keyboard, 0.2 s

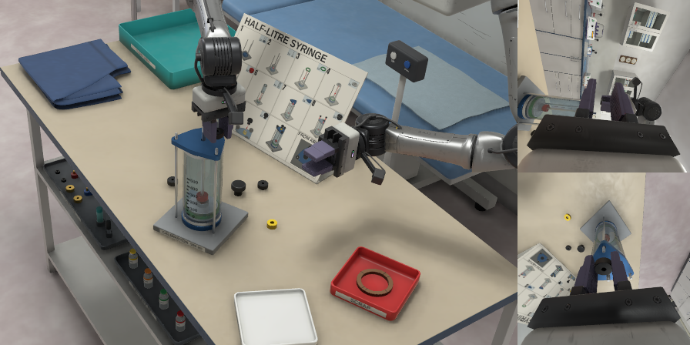R -28 899 1352, 0 100 0, -85 0 -53, 24. L 169 931 1308, -77 0 -64, 0 -100 0, 26. Base. Camera 1191, 4 59 80, 100 -6 0

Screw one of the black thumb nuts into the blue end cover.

R> f12 w1 x12
